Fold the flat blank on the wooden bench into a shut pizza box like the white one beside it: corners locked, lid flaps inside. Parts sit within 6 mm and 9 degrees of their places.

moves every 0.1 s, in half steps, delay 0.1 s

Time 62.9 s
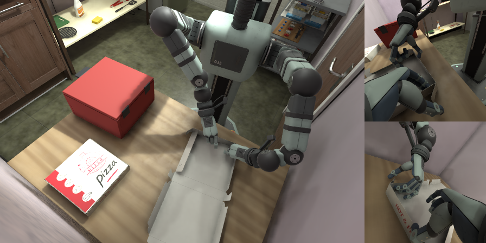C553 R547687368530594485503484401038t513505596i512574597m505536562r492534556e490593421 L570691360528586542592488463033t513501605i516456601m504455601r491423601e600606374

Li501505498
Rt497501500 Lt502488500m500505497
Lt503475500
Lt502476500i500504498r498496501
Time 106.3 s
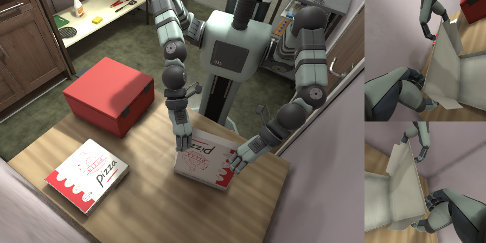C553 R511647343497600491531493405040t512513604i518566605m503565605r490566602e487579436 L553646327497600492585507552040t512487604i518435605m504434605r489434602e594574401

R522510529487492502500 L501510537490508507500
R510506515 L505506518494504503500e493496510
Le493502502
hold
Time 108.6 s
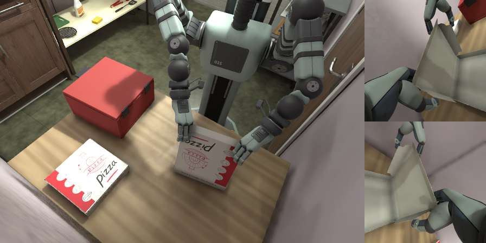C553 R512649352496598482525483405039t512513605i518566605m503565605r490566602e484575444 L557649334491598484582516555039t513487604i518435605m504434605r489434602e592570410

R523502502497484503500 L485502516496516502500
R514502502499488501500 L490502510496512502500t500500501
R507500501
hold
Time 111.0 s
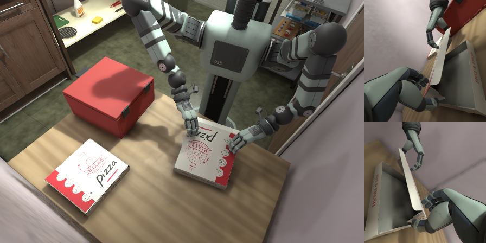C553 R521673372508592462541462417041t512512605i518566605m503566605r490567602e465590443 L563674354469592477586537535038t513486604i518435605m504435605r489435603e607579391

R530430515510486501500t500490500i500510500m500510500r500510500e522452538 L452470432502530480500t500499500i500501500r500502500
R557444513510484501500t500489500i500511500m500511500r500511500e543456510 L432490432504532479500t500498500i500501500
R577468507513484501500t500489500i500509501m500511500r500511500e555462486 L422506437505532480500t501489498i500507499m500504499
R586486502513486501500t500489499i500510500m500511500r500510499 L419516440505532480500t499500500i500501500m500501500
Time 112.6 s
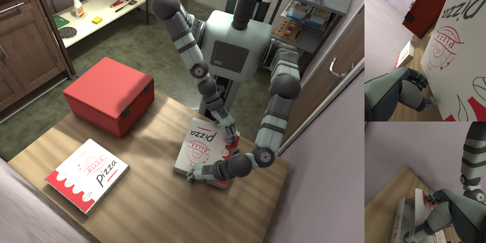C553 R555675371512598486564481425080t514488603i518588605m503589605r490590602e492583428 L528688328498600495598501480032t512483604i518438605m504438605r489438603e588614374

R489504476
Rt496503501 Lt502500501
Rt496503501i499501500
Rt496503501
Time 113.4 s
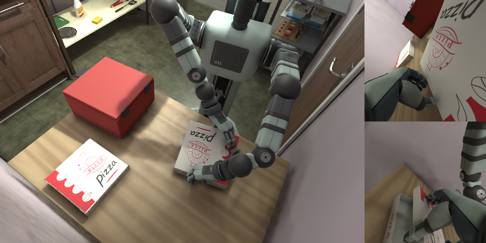C553 R553676367512598486564481425080t513490603i517590604m503589605r490590602e491586426 L528688328498600495598501480032t512483604i517438605m504438605r489438603e588614374

Ri500499501
Rt498501500 Lt503500500
Ri501498501
hold
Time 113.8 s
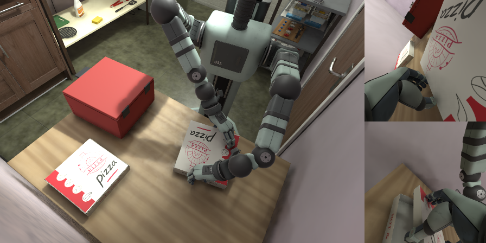C553 R553676367512598485564481425080t512491603i517589604m503589605r490590602e491586426 L528688328498600495598501480032t512483604i517438605m504438605r489438603e588614374

Rt499502500 Lt504499500
hold
Rt499502500
Rt499503500
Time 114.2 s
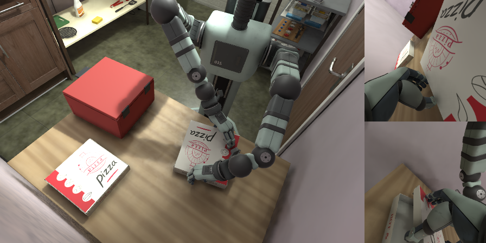C553 R553676367512598485564481425080t513492603i518589604m503589605r490590602e491586427 L528688328498600495598501480032t513483604i518438605m504438605r489438603e588614374

Lt503500501
hold
hold
hold
Rt497502501 Lt502500500
hold
hold
Rt497502500 L500498503t502500499
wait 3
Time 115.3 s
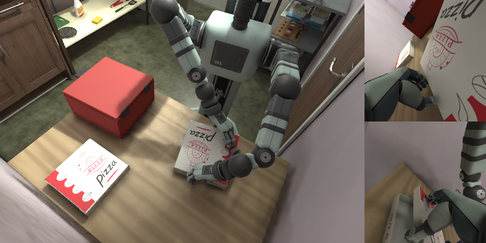C553 R553676367512598485564481425080t513493603i518589604m503589605r490590602e491586427 L528688328498600495598501480032t513483604i518438605m504438605r489438603e588614374

hold
Ri500498501 Lt502499500
Rt498501500
hold
R500502503
R499514501503498503500
R497528503506496506500
R497534503507496507500i499499500 Lt502500501
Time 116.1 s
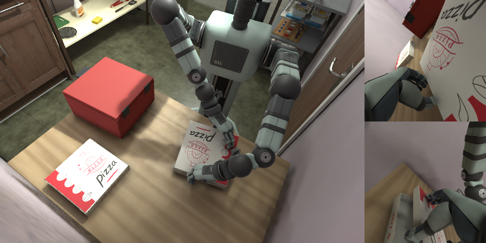C553 R553678367512598487564482426080t514492603i518589604m503589605r490590602e491586426 L528688328498600495598501480032t512483604i517438605m504438605r489438603e588614374

R500532503509498508500
R503526508509500508500t495502500
R507518515507500507500
R508514518506498506500t494502500
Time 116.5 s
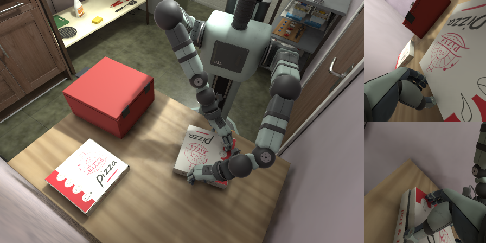C553 R553684369507599492565489425080t515492603i517588604m503591605r490590602e494588423 L528688328498600495598501480032t512483605i517438605m504438605r489438603e588614374

R506512514504498504500t495502500i501500500
R503508508i501501500
R502504504m501498500
R499500501496500496500t500501500 L502496507500498500500t501500499
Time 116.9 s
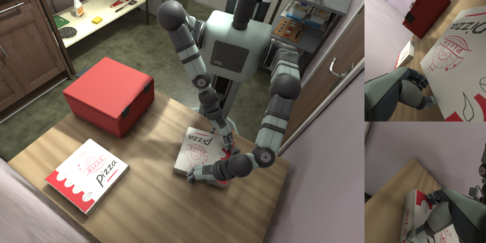C553 R554686371505600494566493425080t510493603i518589604m503590605r490590602e496588422 L528688328498600495598501480032t513483605i518438605m504438605r489438603e588614374

R496500502488500489500 L503494511500496500500
R493498496486500489500t500501500m500501500 L502494513
R491500492490500493500t500501500 L503498514
R496502490 L503500514
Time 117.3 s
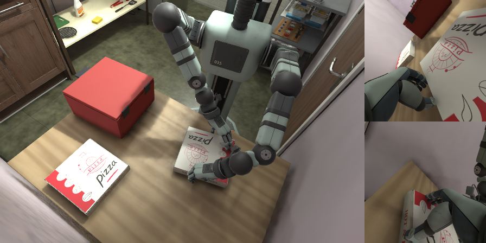C553 R553686371511599488565484426080t515492603i518589604m504589605r490590602e493590422 L529687329498600495598501482032t511483604i517438605m504438605r489438603e588611375

R496500490t495502500 Lt504500500
R497498492t492503500 L503500511
R497498494496498499500t490504500 L502500510t505501500
Rt488504500 Lt506501501i501501500
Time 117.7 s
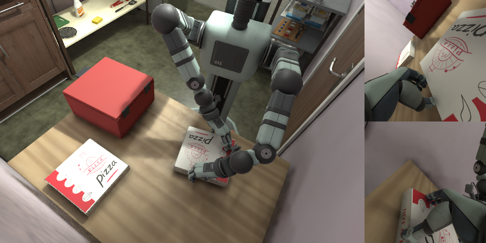C553 R553686370511599488565483426080t519490602i518589604m504590605r490590602e492591422 L529687330498600495598501482031t510482604i517438605m504438605r489438603e588610376

Rt487504500 Li502501500
R497498494497500500500t486505500
Rt485505500 Lt507501501
Rt484505500
Rt484505500
Rt484506500 Lt507501500
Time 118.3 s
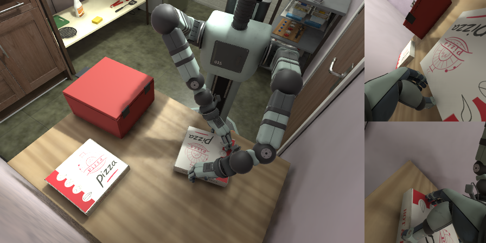C553 R553686370512598487565483426080t517490602i518589604m504590605r490590602e492591422 L529687329498600495598501482032t511483605i518438605m504438605r489438603e588610376

Rt484506500 Lt508501500
Li501501501
hold
hold
Lt508501500
Li502501499
Rt485507500
hold
hold
Lt508501500i501501500
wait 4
Lt508500500
Rt486506499 Li500501500
hold
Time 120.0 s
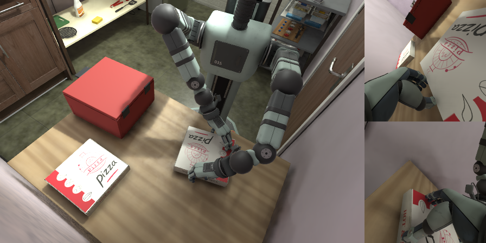C553 R554686370512598488565483426080t516489603i518589604m504590605r490590602e492591422 L529687329498600495598501482032t512483604i518439605m504438605r489438603e588610376

Lt509500500
Rt489506500 Li501500500
Rt491506500
Rt492505501
Rt493505501
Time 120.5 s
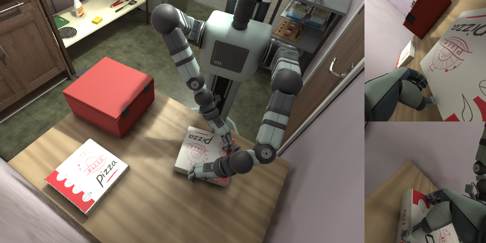C553 R553686370512598487565483426080t518489602i518589604m504590605r490590602e492591422 L529687329498600495598501482032t512483604i518438605m504438605r489438603e588610376

Rt488506500
Rt488507500
Rt488506500
Rt490505500
Lt508500500
Rt489505500
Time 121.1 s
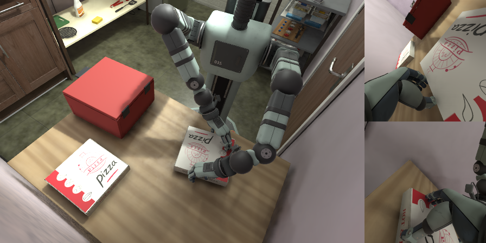C553 R553686370512599487565483426080t520489602i518589604m504590605r490590602e491591422 L529687330498600495598501482032t513483604i518438605m504438605r489438603e588610376

Rt488505501
Li500500499
Rt487506501 Li500500499
Li499500500
Lt507500500i500500501
hold
Rt487506500
hold
Rt486506500 Li501500500
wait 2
R507498487 L510502504
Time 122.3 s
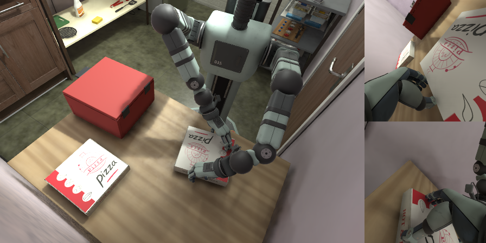C553 R553686370512598487565483426080t519489602i518589604m504590605r490590602e491591422 L529687330498600495598501482032t513483604i517438606m504438605r489438603e588610376

R517498483 L520502499
R525498480t486506500 L530502495
R529498478 L534502493
R531498477 L535502495
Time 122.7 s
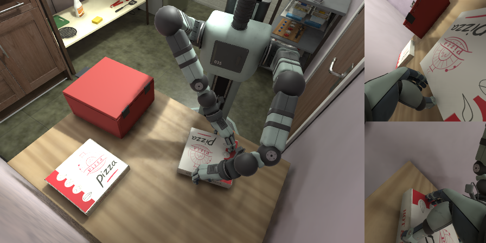C553 R557686368512599488565483426080t518489602i518589604m504590605r490590602e495592420 L533687327498600495598501482032t513483604i518438606m504438605r489438603e590610375

R531496477 L535502495
R526496478t486506500e514516486 L531502496
R521498481 L524502498
R509498484 L514502502
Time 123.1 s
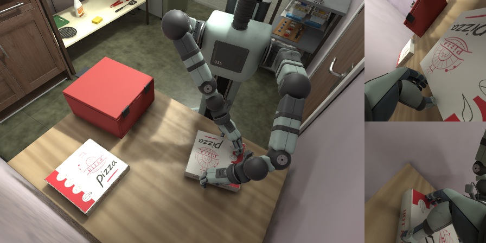C553 R564686365512599488565483426080t518489602i518589604m504590605r490590602e500593418 L540687324498600495598501482032t513483604i517438606m504438605r489438603e594611373

R501496490 Li501500499
Rt486507500
Rt485507500
hold
hold
Li501500501
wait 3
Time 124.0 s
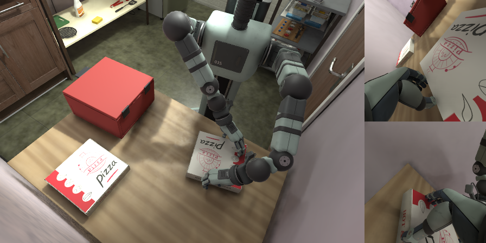C553 R565686364512599488565483426080t517488602i518589604m504590605r490590602e501594417 L541687324498600495598501482032t513483604i518438605m504438605r489438603e595611373

Rt485507500
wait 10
Rt485507500
hold
hold
hold
hold
hold
Li501500499
hold
hold
hold
hold
Li501500501
hold
hold
hold
hold
hold
hold
hold
hold
Li501501500
hold
hold
Lt507500500
hold
hold
hold
hold
hold
hold
hold
hold
hold
Lt506500500
hold
hold
R497496500 L499498501t506501500i502499499m500498500r500499500
R499488507t486507500 L496492493t506505500i502494499m500495500r500495500
R502468513 L496472490t506510500i502490499m500492500r500492500
